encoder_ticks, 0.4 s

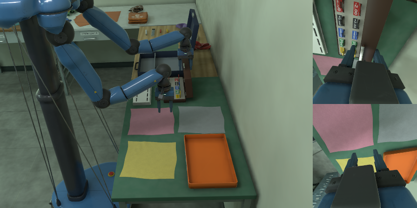R joints -18 13 98 0 -111 -72, 489 -79 142, 0 1 -100, 100 1 0, 50. L joints 12 34 70 0 -104 78, 620 331 166, 0 0 -100, 100 0 0, 56. Torso joints 805. Base. Camera 505 -1400 1070, -4 83 -56, 100 1 -5
1839,2201,3160,2051,786,1229,50,2184,2435,2843,2046,869,2935,56,805,0,0,2048

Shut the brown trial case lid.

1839,2201,3160,2051,786,1229,50,2193,2372,2945,2045,827,2926,56,805,0,0,2048
